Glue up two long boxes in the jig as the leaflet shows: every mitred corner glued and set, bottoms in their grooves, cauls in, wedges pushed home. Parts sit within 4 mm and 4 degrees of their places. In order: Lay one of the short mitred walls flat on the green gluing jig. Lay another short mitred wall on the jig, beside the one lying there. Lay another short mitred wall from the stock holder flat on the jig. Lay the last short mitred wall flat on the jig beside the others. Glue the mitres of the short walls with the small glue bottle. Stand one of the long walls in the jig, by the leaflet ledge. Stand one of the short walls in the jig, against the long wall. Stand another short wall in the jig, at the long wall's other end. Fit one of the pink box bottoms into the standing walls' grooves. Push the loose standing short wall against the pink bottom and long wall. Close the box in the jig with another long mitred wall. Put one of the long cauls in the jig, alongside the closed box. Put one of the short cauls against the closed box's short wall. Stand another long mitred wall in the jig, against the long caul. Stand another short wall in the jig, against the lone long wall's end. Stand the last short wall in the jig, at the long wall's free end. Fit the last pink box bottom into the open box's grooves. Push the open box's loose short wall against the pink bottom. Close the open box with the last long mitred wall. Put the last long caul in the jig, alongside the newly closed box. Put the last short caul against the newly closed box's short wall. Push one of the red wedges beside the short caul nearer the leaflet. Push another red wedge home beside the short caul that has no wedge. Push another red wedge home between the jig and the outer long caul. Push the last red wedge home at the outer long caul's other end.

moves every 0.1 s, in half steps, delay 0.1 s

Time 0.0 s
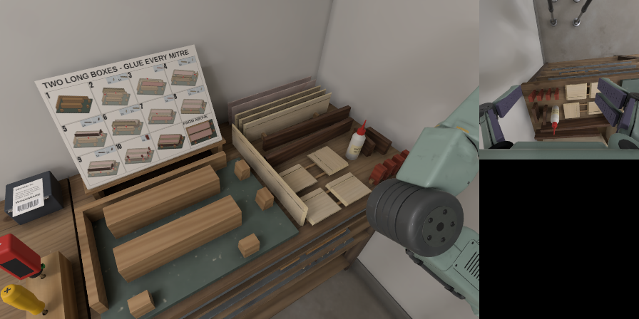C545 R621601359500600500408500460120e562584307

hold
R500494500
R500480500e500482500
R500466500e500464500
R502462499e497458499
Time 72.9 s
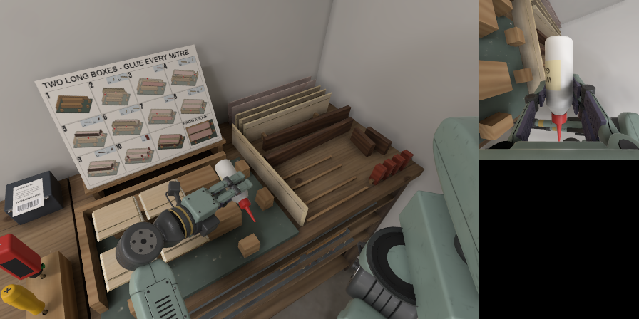C545 R498620349571525566528404507040e498636239

R536506526453516467500
R542506529451514468500e471442540
R547506533451502468500e484442526
R552506538451490470500e498440512
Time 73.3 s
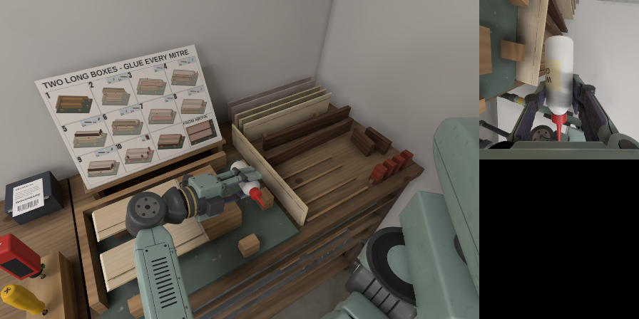C545 R507621356584526548504409542040e493625246

R561506545450484471500
R567508551450484471500
R579508559450484471500
R588510564450484472500
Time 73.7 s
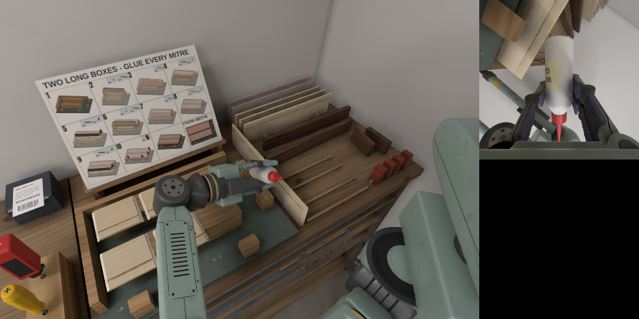C545 R519623365584526547484429568040e492612250

R589510566455484475500
R592510569459484478500
R589512568464486480500
R592514569469488482500e476478570
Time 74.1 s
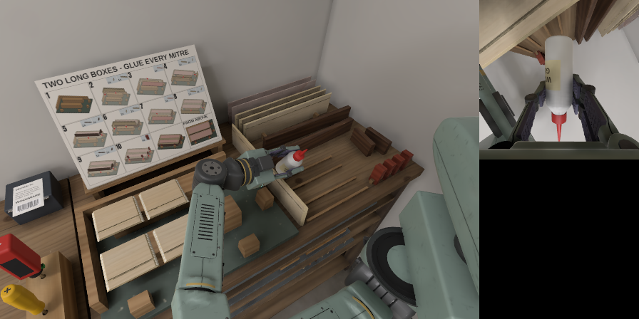C545 R537625379584526547466458584040e490601261

R592514569474490484500e473490578
R591514567477492485500e476486585
R591516567478492489500e481482594
R591516567481492490500e484486601
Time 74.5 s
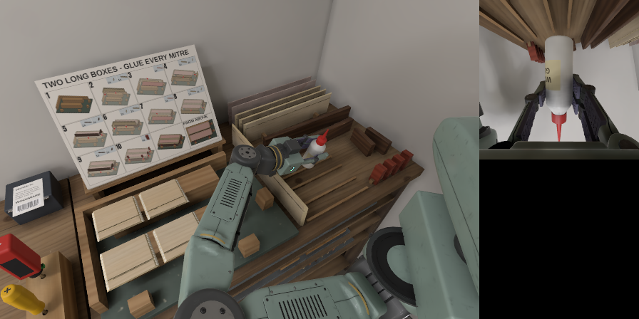C545 R556628393584526547457480588040e485598279

R589518566486494491500e487492604
R589522566488494492500
R587524569490494496500
R589526566492496497500
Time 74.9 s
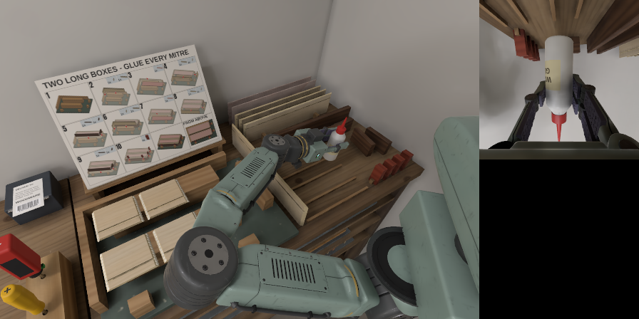C545 R575633407584526547453493588040e483597302

R589534566494496496500
R585542563496496495500
R572554556497498497500
R555560541
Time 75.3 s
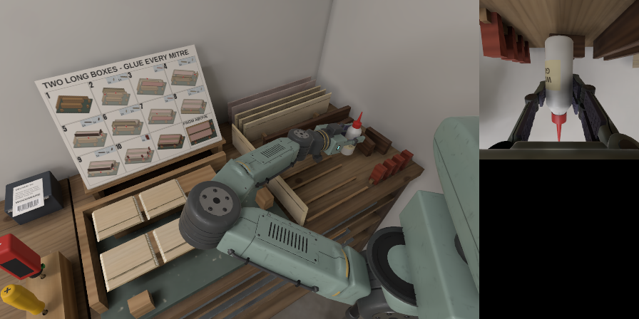C545 R593641420584526547451499587040e485603326

R534548527
R516524513501498502500
hold
hold
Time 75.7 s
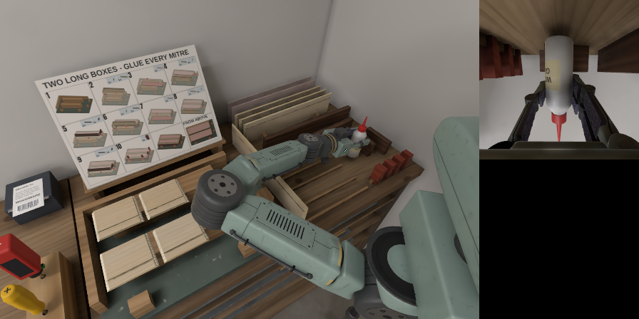C545 R599649425584526548451500587040e487608333

R498500501
hold
R500500500499500498500
hold
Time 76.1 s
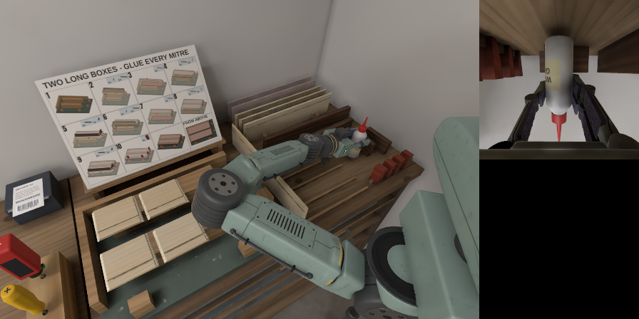C545 R599649425584527548451499587040e487608333

hold
hold
R500508500
R500516500
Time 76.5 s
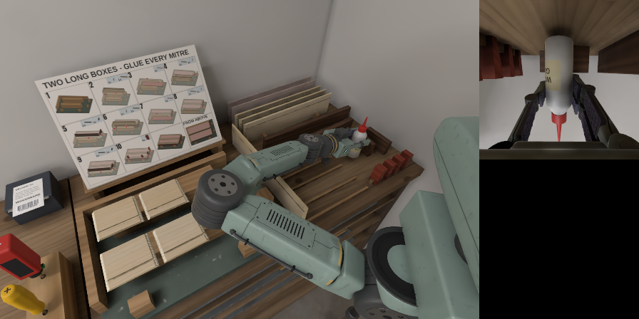C545 R599650425584526548451500587040e486609333

R500516500
R500510500
hold
hold
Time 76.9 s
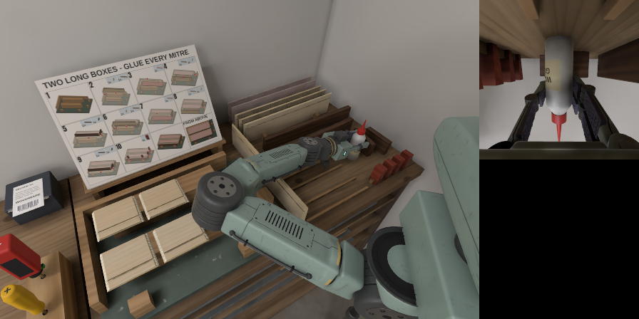C545 R599652425584526548451500587040e486611334

R500500500500500500518
hold
hold
hold
hold
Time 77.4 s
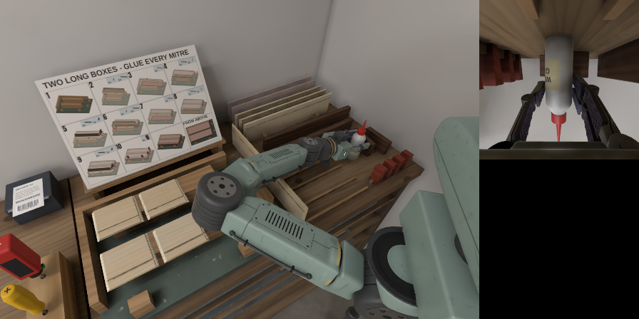C545 R599652425584526548451500587056e486611334

hold
hold
hold
R492476497
R484452491
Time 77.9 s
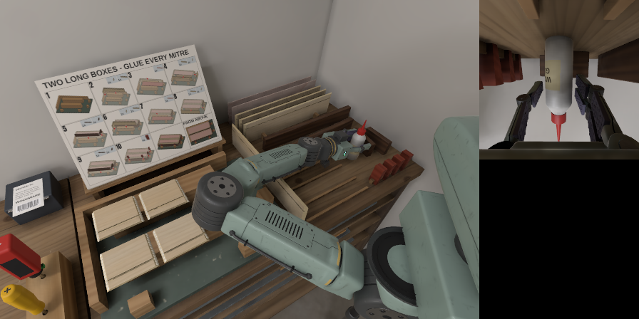C545 R599650424584526548451500587058e486610333

R480438488
R480438488501502504464
R468430489509502516500
R453428484514504531500e532390434
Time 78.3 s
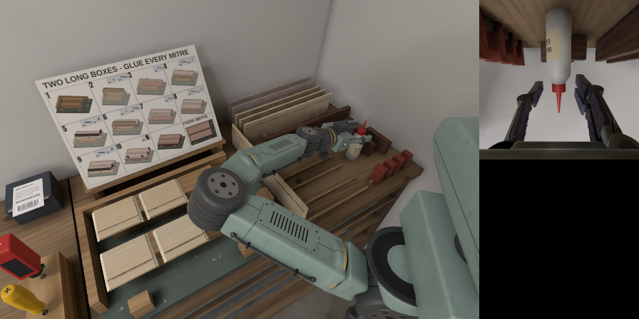C545 R593637422583529548451496587051e488596325

R437448478521508548500e534396424
R425478474525512559500e522434425
R415500471525516563500e509470436
R414510472521520565500e498492445
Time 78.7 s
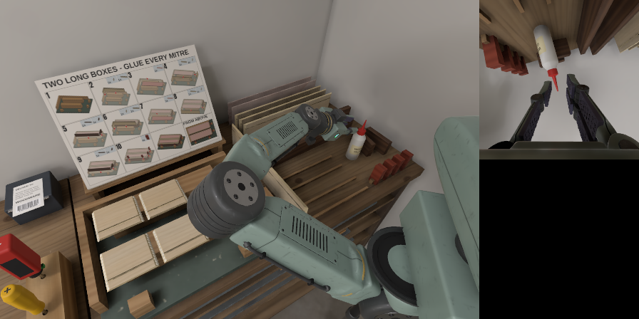C545 R577631416569554548469462587022e493581309

R409512472520524567500e495500455
R412514473517526564500e490510465
R410514473514528563500e484522476
R411514471511532565500e476536488
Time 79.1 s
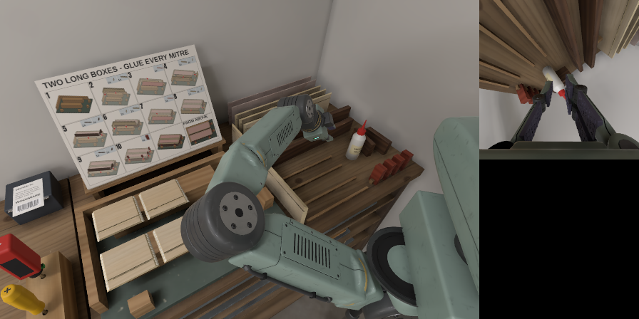C545 R559633410548575545507446584022e491582301

R414512472506536564500e472546500
R412512473504538563500e471552509
R412514473498540561500e472556517
R409514472497542562500e475558523
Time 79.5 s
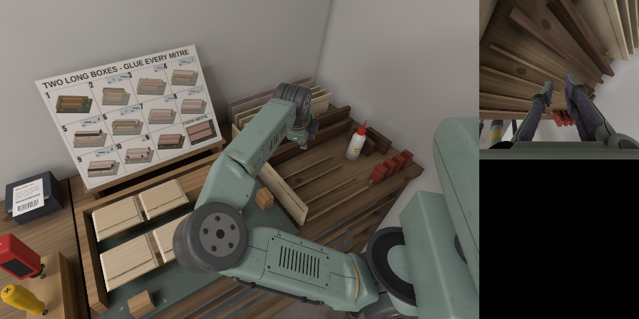C545 R543635404526589538545454576022e485592302

R411512471491542559500e479554528
R414512472488542556500e491522516
R415512471483544554500e502494506
R423510475482540548500
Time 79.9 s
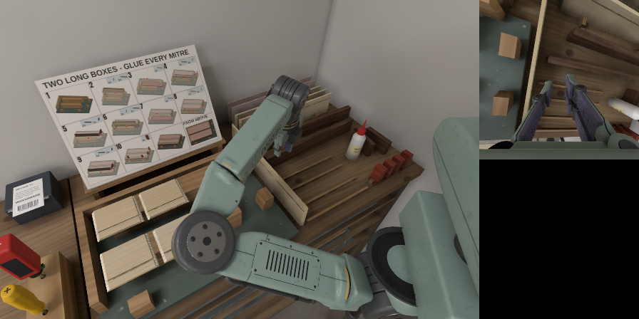C545 R525637398499596528579483560022e483598304

R448508482487528533500
R473506491494514517500
hold
hold
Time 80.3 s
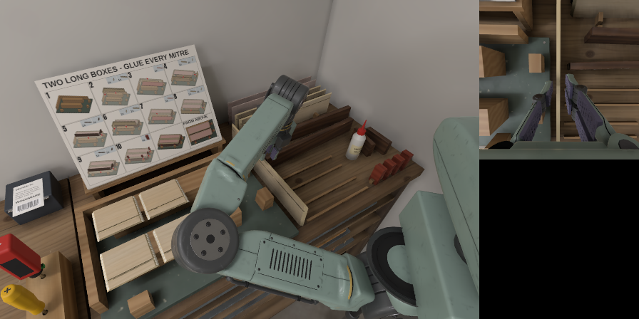C545 R518638396487596523587500549022e484596303

R501500502498500501500
hold
R500500500
hold
